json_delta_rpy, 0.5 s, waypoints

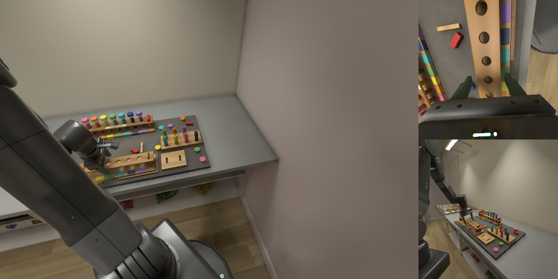R 486 -85 78, 21 -14 -97, -81 53 -25, 72. Base. Camera -113 -59 654, 48 -51 -71, -73 -68 0

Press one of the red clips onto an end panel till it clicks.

{"arm": {"position": {"x": -1.3, "y": -27.0, "z": 48.0}, "rotation": {"roll": 0.4, "pitch": 0.6, "yaw": 0.0}}, "base": {"forward": -0.1, "left": -0.1, "turn_left": 0.0}}
